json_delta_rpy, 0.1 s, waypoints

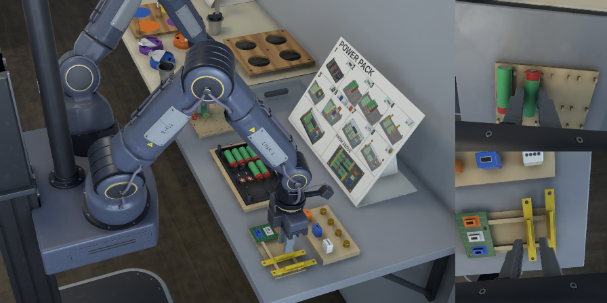R 406 -358 67, 0 0 -100, -2 -100 0, 22. L 434 283 27, 0 0 -100, 100 -1 0, 17. Base. Camera -120 -1261 1169, 30 72 -63, 93 -37 2

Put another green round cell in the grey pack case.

{"right": {"position": {"x": -0.5, "y": -0.3, "z": -0.4}}, "left": {"position": {"x": 0.0, "y": 0.0, "z": 20.0}, "rotation": {"roll": -0.1, "pitch": -0.1, "yaw": -0.8}, "grip": 0.00}, "base": {"forward": 0.7, "left": -0.6, "turn_left": 0.0}}
